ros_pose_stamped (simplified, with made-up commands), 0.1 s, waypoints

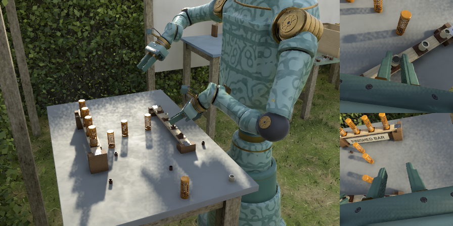R 429 -259 222, 74 18 -65, 22 -97 -2, 38. L 366 -21 67, 61 -47 -64, -61 -79 1, 17. Base. Camera 740 1080 661, -28 -86 -44, -95 31 0
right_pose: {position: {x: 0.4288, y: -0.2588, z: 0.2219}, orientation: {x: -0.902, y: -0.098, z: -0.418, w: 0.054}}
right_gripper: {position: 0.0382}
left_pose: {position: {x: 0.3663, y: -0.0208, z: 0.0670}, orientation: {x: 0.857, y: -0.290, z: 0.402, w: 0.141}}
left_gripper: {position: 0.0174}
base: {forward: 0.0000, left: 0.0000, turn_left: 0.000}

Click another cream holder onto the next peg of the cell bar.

right_pose: {position: {x: 0.4294, y: -0.2588, z: 0.2223}, orientation: {x: -0.903, y: -0.093, z: -0.417, w: 0.053}}
left_pose: {position: {x: 0.3659, y: -0.0206, z: 0.0555}, orientation: {x: 0.859, y: -0.287, z: 0.401, w: 0.139}}
left_gripper: {position: 0.0002}
base: {forward: 0.0001, left: -0.0007, turn_left: 0.000}
